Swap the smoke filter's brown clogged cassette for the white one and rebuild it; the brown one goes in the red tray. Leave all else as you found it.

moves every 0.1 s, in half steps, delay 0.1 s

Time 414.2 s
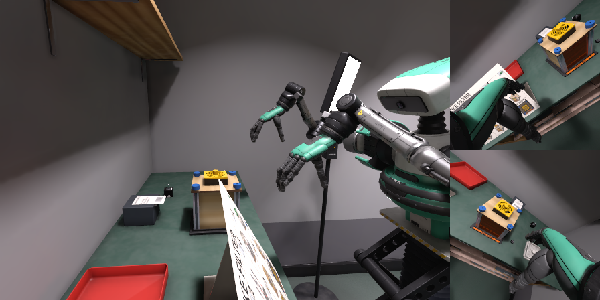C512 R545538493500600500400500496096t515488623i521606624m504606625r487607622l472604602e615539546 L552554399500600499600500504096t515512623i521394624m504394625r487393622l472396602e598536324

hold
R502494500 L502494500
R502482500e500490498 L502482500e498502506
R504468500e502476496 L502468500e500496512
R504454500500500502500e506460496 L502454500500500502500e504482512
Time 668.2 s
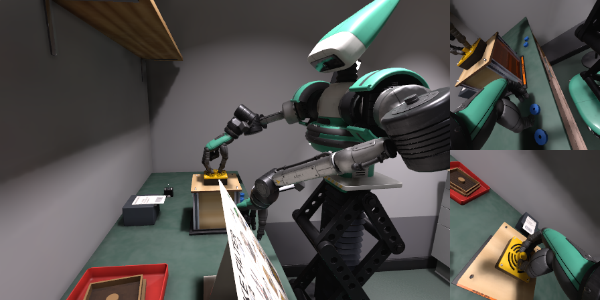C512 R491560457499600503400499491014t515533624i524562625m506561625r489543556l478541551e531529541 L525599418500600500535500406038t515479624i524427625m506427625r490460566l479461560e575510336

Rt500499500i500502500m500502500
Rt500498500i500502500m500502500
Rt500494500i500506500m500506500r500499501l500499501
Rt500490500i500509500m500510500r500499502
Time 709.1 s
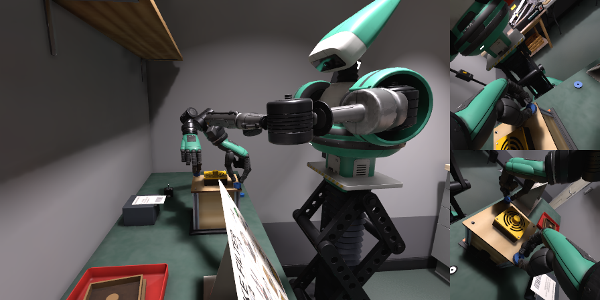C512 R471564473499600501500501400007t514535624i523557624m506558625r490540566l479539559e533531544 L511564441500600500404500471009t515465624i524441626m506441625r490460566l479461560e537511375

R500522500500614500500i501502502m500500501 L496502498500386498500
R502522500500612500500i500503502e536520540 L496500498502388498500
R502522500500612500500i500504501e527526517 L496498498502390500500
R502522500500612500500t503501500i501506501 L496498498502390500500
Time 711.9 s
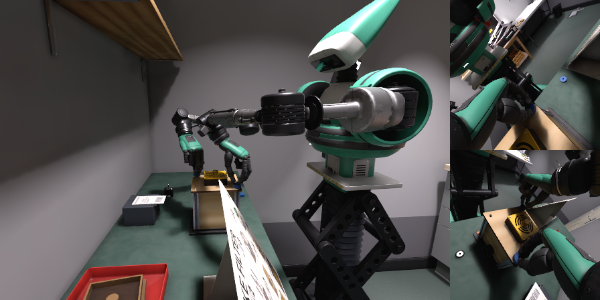C512 R471564472499600501541501409008t516535624i524559626m506558625r490540566l479539559e528528534 L511565441500600499401500512010t514465625i524442626m506438628r490460566l479461560e534508383

R500522502502616500500t499500500m500501500 L498500500502388500500m500503497
R500522502500616500500 L496500500502386498500m500504497e536504413
R502522500500614500500 L496500500502388498500
R502522500500614500500 L496498500502390500500
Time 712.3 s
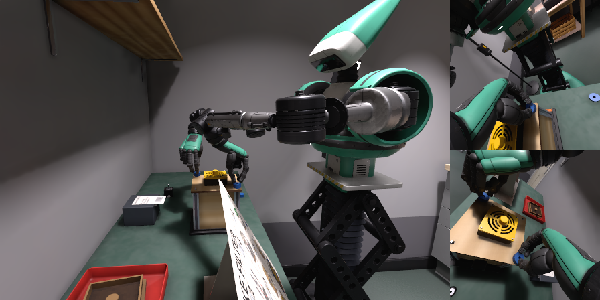C512 R471564473500600501463501407009t514535624i524559626m506559625r490540566l479539559e538533550 L511565441500600499422499437008t515465625i523442626m506441625r490460566l479461560e541509366

R502522500500612502500 L498498500502390500500e556490417
R502522498500610502500 L498498500504392500500
R502520498500608502500t503501501m500500501 L498498500504394500500
R500520498500604502500t504501501 L496500498502398500500e551470449
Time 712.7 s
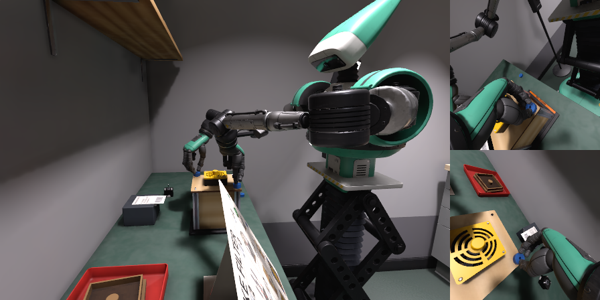C512 R471564473500600501405500469009t511535624i524559626m506559625r490540566l479539559e539535551 L511565441501600500499500400008t515465625i523442626m506441625r490460566l479461560e553507351

R500520496500596502500t506501501 L496500498502406500500
R500520496500590502500e475514445 L498498500502414502500
R500516496500580502500t507502500e475510445 L500502502502422502500
R500504498500552500500t508501500 L498514502502450500500e507510495
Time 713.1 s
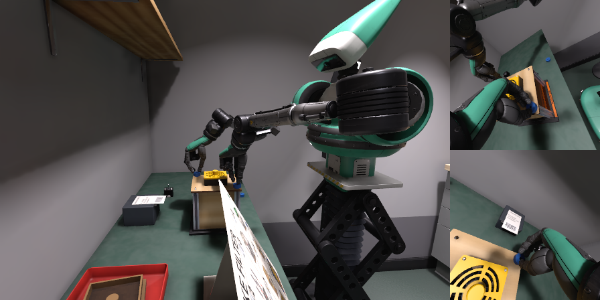C512 R471564473500600500403500523008t512535625i524559626m506559626r490540566l479539559e534537541 L511565441500600500551500414008t515465625i523442626m506441625r490460566l479461560e559501346

R498490496500516500500t508501500 L496526502500486500500
R496488498500472500500t503500500m500499500 L498524500498530500500
R500492500500438500500t497500500 L500520496498564500500t500499499
R500500502498420500500t496499500e527500557 L500520496498580498500i501497500e480514516
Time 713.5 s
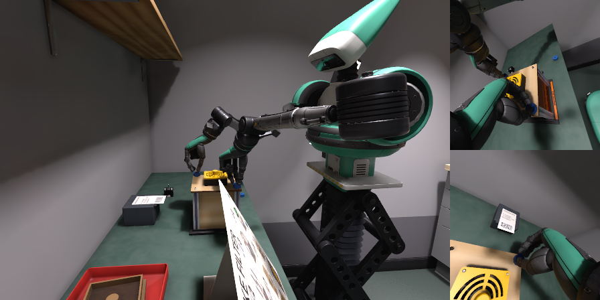C512 R471563473501600501401501510008t518536625i524559626m506558626r490540566l479539559e535536543 L511566442499600501538501408007t516465625i523444625m506442625r490460566l479461560e558504346

R496500500498410500500 L500520496498590498500i501497501e469522527
R496502498498404500500 L500520496498596498500i501497501e458528540
R496500498496398498500 L501518494498604498500i501496502e448530555
R500502498496390498500 L501518494498612500500m500499501e441526571
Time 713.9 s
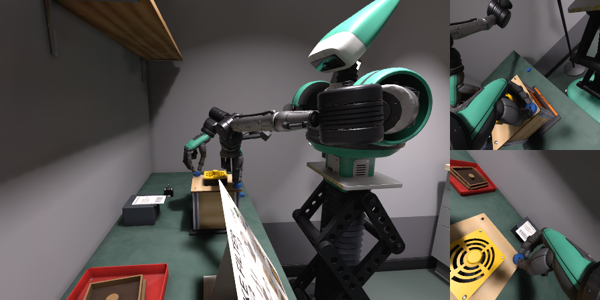C512 R471563473501600502416502445008t515535625i524559626m506558626r490540566l479539559e540534552 L511566442500600501473501404008t515465624i523442625m506442625r490460566l479461560e550508353

R498496500496386500500 L500520496498616500500e438518584
R496496500496384498500 L500520496498618500500e441512593
R496498498496384498500 L501520494496618500500e446506597
R496498496496384498500 L501520494496618500500e457500594
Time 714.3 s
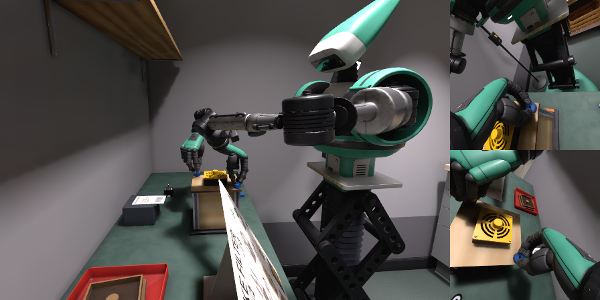C512 R471563473500600501493501400008t515535625i524559626m506558626r490540566l479539559e535531548 L511566442500600501406501465007t515465624i523443625m506442625r490460566l479461560e539510371

R498500496496384498500 L499520494498618500500i502496502e468498587
R498496496496386498500 L497520494498614502500i502495502e474480580
R498496496498420498500 L497518494498578502500m501499501e485474553
L497518494498536500500e494488524
